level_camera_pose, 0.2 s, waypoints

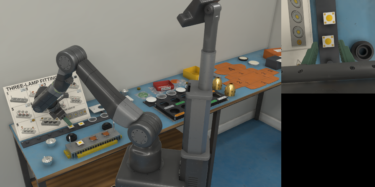R -413 917 1438, 39 88 26, 56 0 -83, 44. Base. Camera 975, 0 46 89, 100 1 0
R397729609539588526556500417044 B500500500

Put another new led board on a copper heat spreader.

R400736611539588526555500417044
